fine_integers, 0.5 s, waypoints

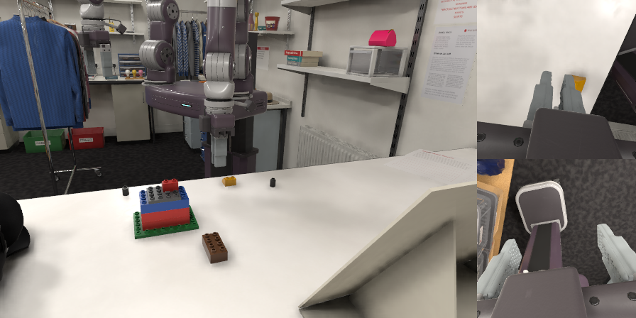R 305 -171 270, 0 0 -100, 0 -100 0, 94. L 286 341 89, 1 1 -100, -50 -87 -1, 14. Base. Camera 827 844 364, -73 -59 -34, -64 77 3
30537,-17056,26967,31415,0,-34,9400,28564,34089,8919,-30239,8128,-125,1368,0,0,0

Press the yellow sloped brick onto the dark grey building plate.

30579,-17055,26947,31416,1,-14,9400,22829,33496,6890,-30368,7879,13,1368,-13,1,0
